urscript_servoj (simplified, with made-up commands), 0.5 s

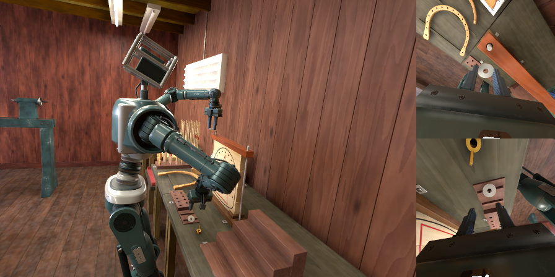R joints 62 45 -109 118 -123 40 -10, 293 -61 87, -1 49 -87, -100 -2 1, 45. L joints 123 47 -108 94 -68 95 -106, 466 248 451, 0 0 -100, 49 -87 0, 32. Torso joints 472. Base. Camera -55 -1059 653, 35 92 -19, 94 -34 8
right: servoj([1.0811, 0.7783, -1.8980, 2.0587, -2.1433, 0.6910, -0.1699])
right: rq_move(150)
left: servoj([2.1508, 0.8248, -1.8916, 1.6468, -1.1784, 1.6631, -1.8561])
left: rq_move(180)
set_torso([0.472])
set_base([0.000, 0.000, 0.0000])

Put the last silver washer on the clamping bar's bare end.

right: servoj([0.9950, 0.7909, -1.9271, 1.9856, -2.1930, 0.5703, -0.2137])
left: servoj([2.1502, 0.8249, -1.8920, 1.6480, -1.1792, 1.6623, -1.8554])
left: rq_move(255)
